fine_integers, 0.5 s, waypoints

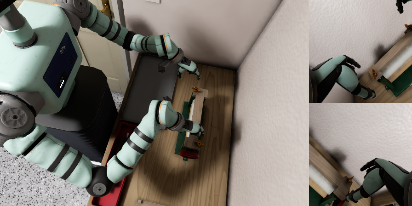R 562 -87 1041, 17 -1 -99, 98 -3 17, 48, tips 12 -2 104, 13 81 105, 5 37 62. L 524 163 1042, 17 -1 -98, -98 3 -17, 48, tips 13 2 104, 13 -80 105, 6 -36 62. Base. Camera 454 -355 1795, -7 44 -90, 98 19 2
56168,-8668,104144,21662,20903,1761,4822,1248,-230,10436,1265,8051,10546,545,3653,6208,52397,16303,104151,-20960,21699,-1933,4756,1296,189,10414,1260,-8020,10505,563,-3634,6181,0,0,0

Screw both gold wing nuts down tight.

done
